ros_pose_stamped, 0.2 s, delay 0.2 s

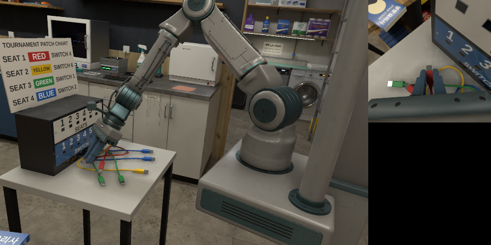R 542 216 47, 25 51 -82, 90 -43 1, 13. Base. Camera -46 743 453, 43 -84 -33, -87 -48 10
pose: {position: {x: 0.5419, y: 0.2163, z: 0.0469}, orientation: {x: -0.806, y: -0.512, z: -0.254, w: 0.156}}
gripper: {position: 0.0127}
base: {forward: 0.0000, left: 0.0000, turn_left: 0.000}

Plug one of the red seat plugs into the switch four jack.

pose: {position: {x: 0.5607, y: 0.1684, z: 0.0647}, orientation: {x: -0.921, y: -0.289, z: -0.249, w: 0.076}}
gripper: {position: 0.0000}
